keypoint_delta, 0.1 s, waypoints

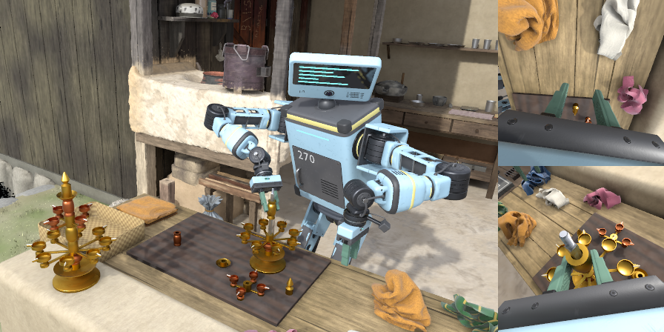R 112 649 1341, 22 68 -70, -95 0 -30, 33. L 332 663 1052, 1 100 0, -67 1 -74, 43. Base. Camera 900, 2 34 94, 100 -5 0

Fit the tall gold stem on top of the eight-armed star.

R500525501469502491531502510 L500500500499501501499500501 B500500500
